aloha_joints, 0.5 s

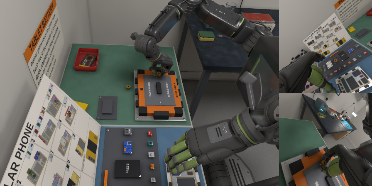R joints 109 30 -116 89 121 -109 -158, 419 -211 53, 0 0 -100, -85 -53 0, 13, tips 15 32 124, 24 60 125, 6 61 125, -10 42 56, -22 42 51. L joints 114 70 -72 118 88 -96 47, 409 296 248, 0 0 -100, -100 0 0, 96, tips 15 12 123, 21 -106 124, 4 -106 125, -13 -107 122, -28 -104 102. Torso joints 337. Base. Camera 575 534 710, -7 -68 -73, -100 3 7
[1.981, 1.226, -1.265, 2.065, 1.542, -1.680, 0.827, 1.00, 0.015, 0.012, 0.123, 0.021, -0.106, 0.124, 0.004, -0.106, 0.125, -0.013, -0.107, 0.122, -0.028, -0.104, 0.102, 1.905, 0.515, -2.025, 1.550, 2.107, -1.904, -2.761, 0.14, 0.015, 0.032, 0.124, 0.024, 0.060, 0.125, 0.006, 0.061, 0.125, -0.010, 0.042, 0.056, -0.022, 0.042, 0.051, 0.337, 0.000, 0.000, 0.000]

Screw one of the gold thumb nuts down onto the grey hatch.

[1.981, 1.226, -1.265, 2.065, 1.542, -1.680, 0.827, 1.00, 0.015, 0.012, 0.123, 0.021, -0.106, 0.124, 0.004, -0.106, 0.125, -0.013, -0.107, 0.122, -0.028, -0.104, 0.102, 1.896, 0.509, -2.025, 1.531, 2.101, -1.904, -2.771, 0.00, 0.017, 0.044, 0.120, 0.023, 0.054, 0.123, 0.006, 0.055, 0.123, -0.010, 0.042, 0.056, -0.021, 0.041, 0.052, 0.337, 0.000, 0.000, 0.000]
